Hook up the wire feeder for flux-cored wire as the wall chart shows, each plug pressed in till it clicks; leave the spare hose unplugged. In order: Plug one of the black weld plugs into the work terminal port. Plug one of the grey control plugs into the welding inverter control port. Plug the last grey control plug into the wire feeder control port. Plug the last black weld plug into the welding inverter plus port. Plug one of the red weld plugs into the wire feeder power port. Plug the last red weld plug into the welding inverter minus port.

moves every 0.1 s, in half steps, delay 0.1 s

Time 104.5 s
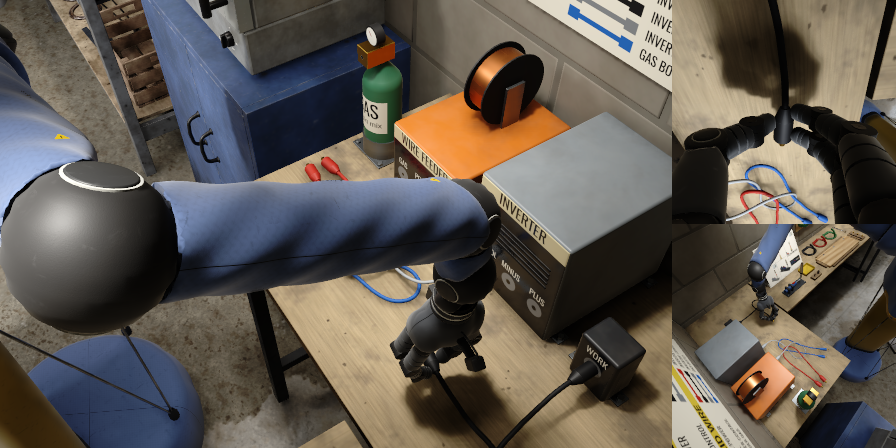C548 R530730386494599514402497479016t500480676i515516678m485519678e451589327

R568486537501584497500e521544504
R569494539501584497500e529544511
R569498539498588497500e535544517
R565502541498586497500e542544524
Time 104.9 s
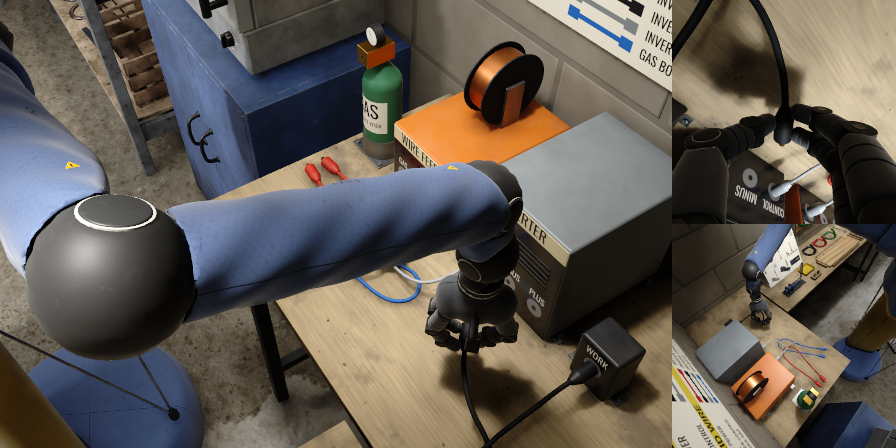C548 R545729394504599515409498541015t500480676i515516678m485519678e455598328

R564506539498582497500e544542528
R558512536498576497500e546542531
R544514528498554497500
R530512520498534497500
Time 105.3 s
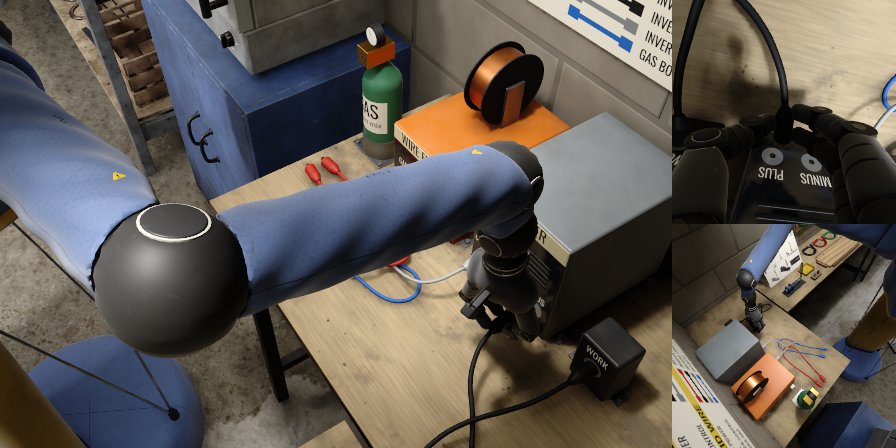C548 R558732401512599510443499582015t500480676i515516678m485519678e464606334

R514504508
R499498503499504498500
hold
hold
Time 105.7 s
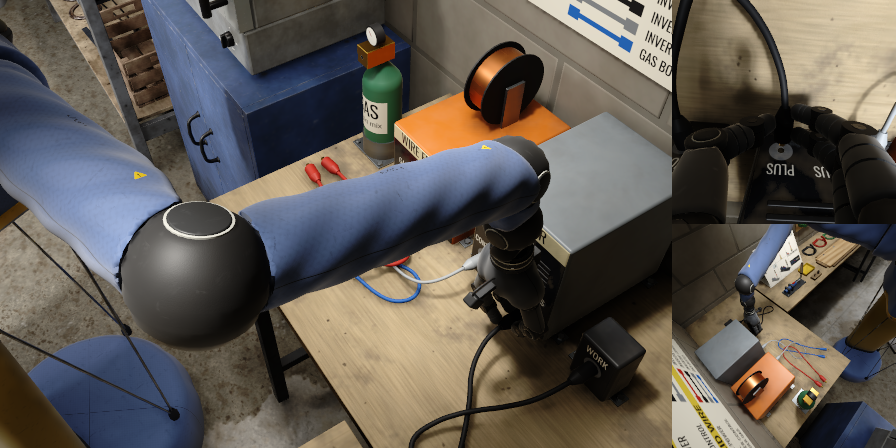C548 R560733402514599508449500586015t500480676i515516678m485519678e465607335

hold
hold
hold
hold
hold
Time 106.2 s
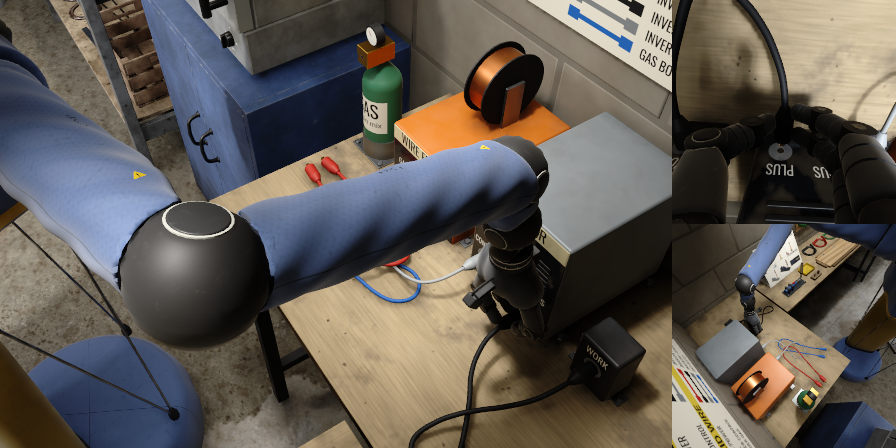C548 R560733402514599508448500586015t500480676i515516678m485519678e465607335

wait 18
Rt500516494m500485494
hold
R502496503
R510498506500502500500
R514500508
R512498509
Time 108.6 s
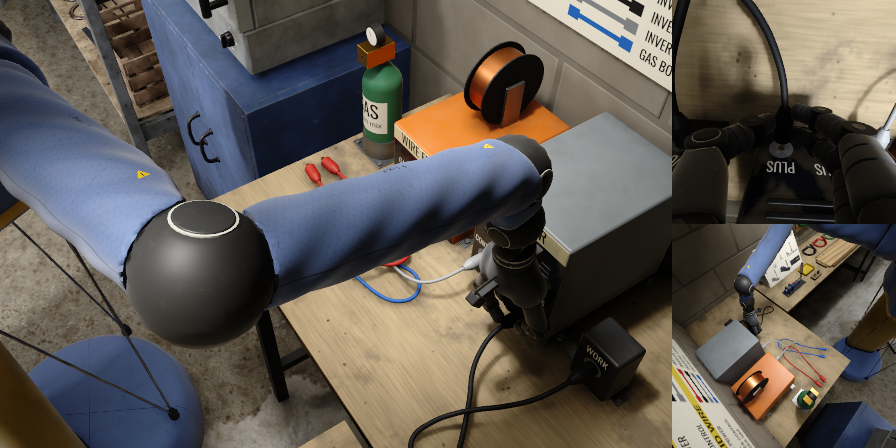C548 R562733403514599508449500586016t500480676i515516678m485519678e467608337

R511496507
R509494508
R506494506
hold
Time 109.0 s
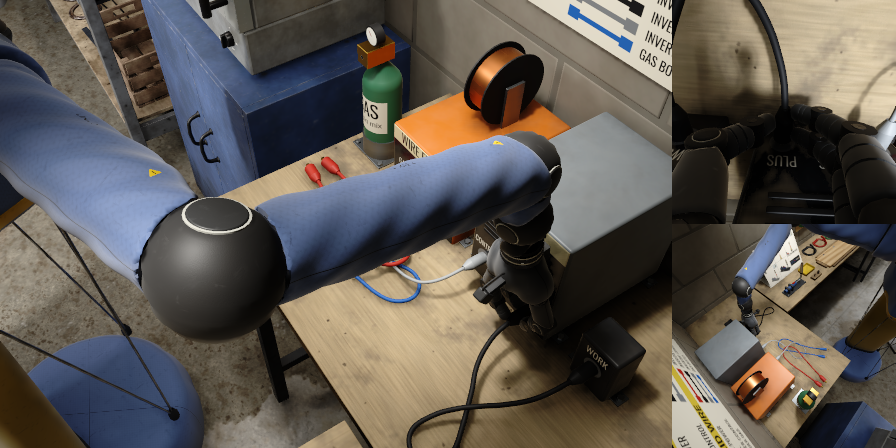C548 R564733404514599508449500586015t500480676i515516678m485519678e469609338

R501496502
hold
hold
R504494502t500524489i500482492m500479491
R507496505t500525489i500481492m500478491
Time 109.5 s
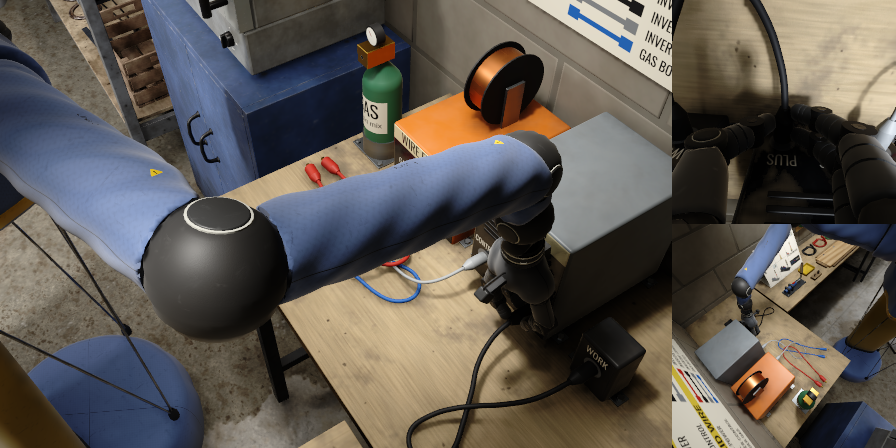C548 R564733405514599508449500586015t500480676i515516678m485519678e469609339

R509496508t500526488m500477490
R512494509
R512496509i500480491
hold
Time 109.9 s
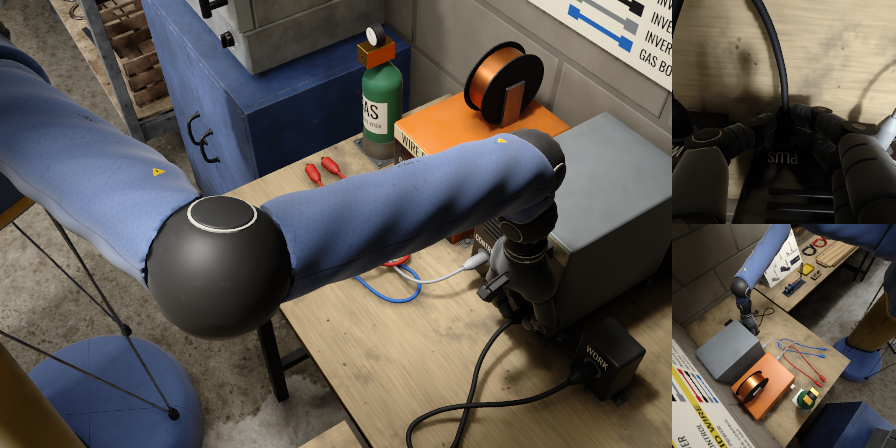C548 R566733405513599508449500586015t500480676i515516677m485519678e470610340

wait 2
R503494505
R499494503
R496496500
R495496499
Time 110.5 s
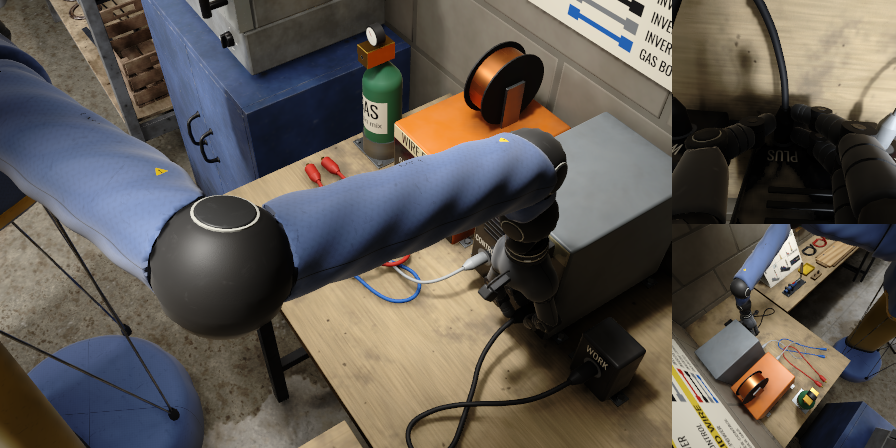C548 R566733405514599508449500586015t500480676i515516677m485519678e470610339

R492494498
hold
hold
R495496499t500518493i500486495m500484494
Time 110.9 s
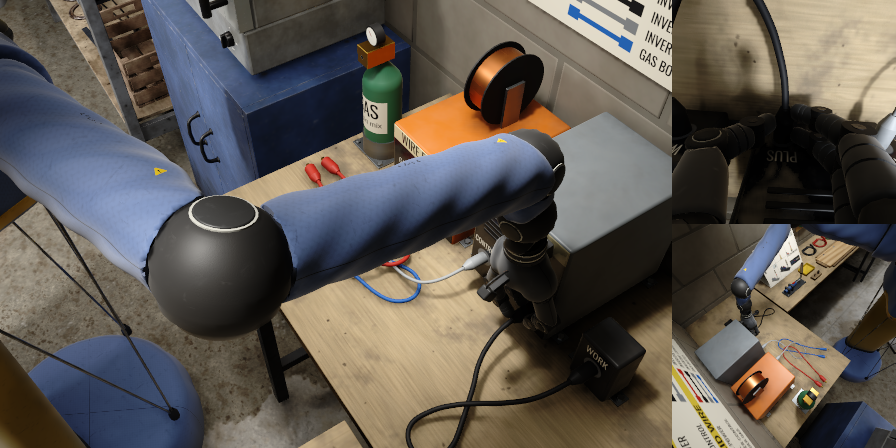C548 R566733405514599508449500586015t500480676i515516677m485518678e469609339

Rt500505498i500496498m500495498
Rt500499500i500501500m500501500
Rt500498500i500502500m500502500
Rt500497500i500503500m500503500
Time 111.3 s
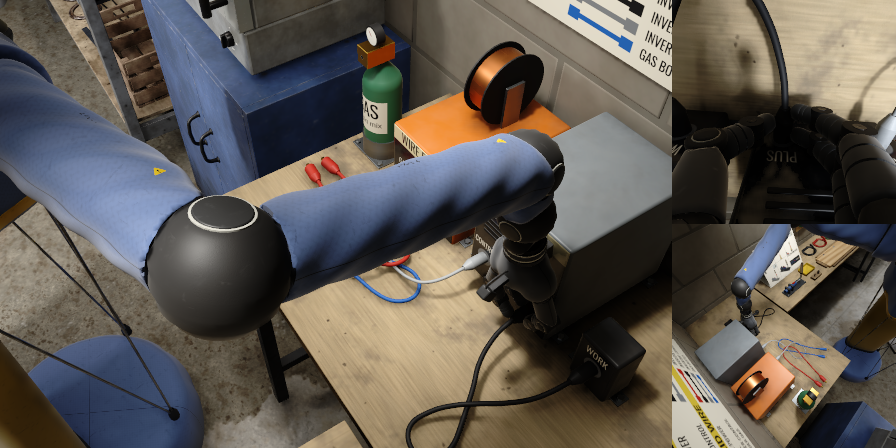C548 R565733405514599508449500586018t500478677i515517678m485520678e469609339

Rt500496500i500505500m500504500
R497496499t500495500i500507500m500506500
Rt500497500i500506500m500504500
hold
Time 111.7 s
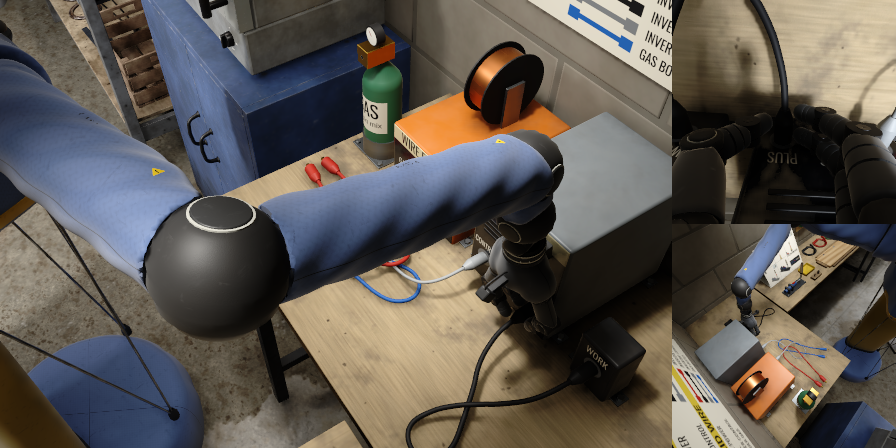C548 R565733405514599508449500586028t500473677i515523678m485524678e469609339

Ri500502500
hold
hold
R489480497t500497500i500503500m500503500
R477464497500498500500
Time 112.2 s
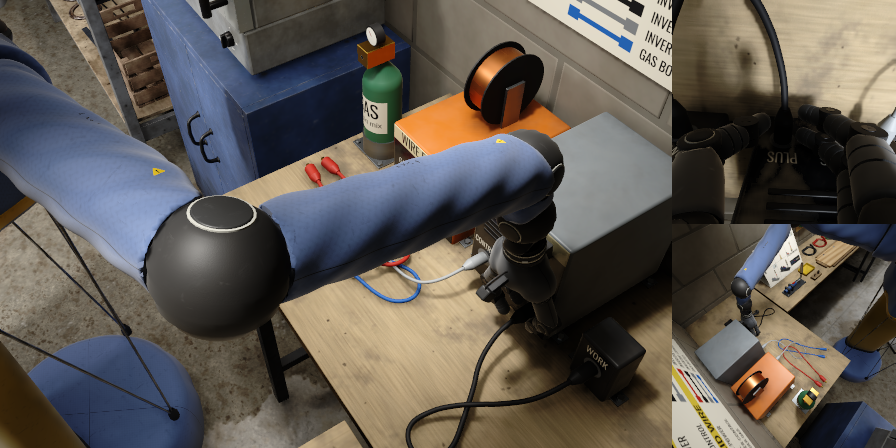C548 R565733405514599508449500586030t500473677i515525678m485526678e469609339

R457452509500492500500
R440452528500482500500e481494483
R432466551501474502500
R428486572501470502500
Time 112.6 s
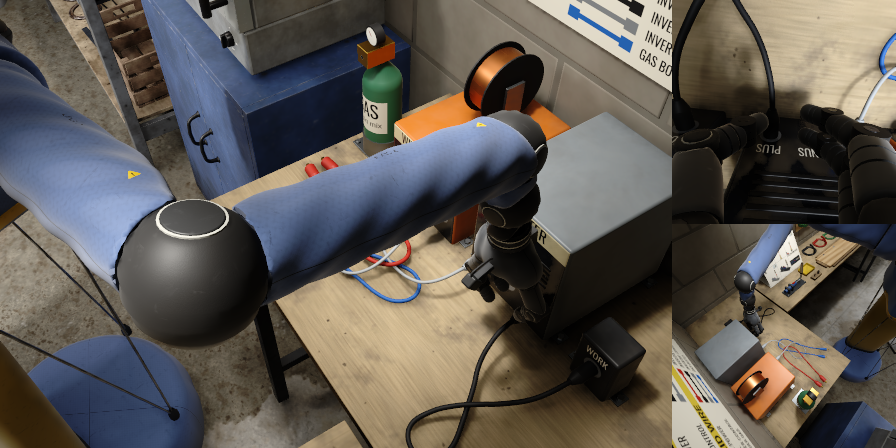C548 R556724408514599509442501581036t500470677i515528678m485528678e464606334

R428498583499468503500
R429500585500466504500
R431498584500466504500
R430498582501466502500e523520519
